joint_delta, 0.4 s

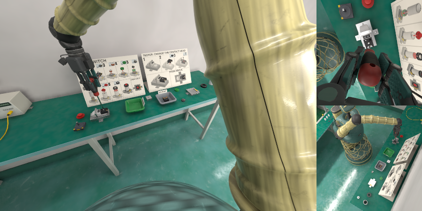R joints 146 -12 49 81 -20 -70 163, 644 278 217, 0 -2 -100, 95 -30 1, 31. Torso joints 440. Head -6 41. Camera 135 -9 496, 75 -8 -66, -10 -99 0

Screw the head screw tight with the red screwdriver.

R431554600503363464081469 E501500
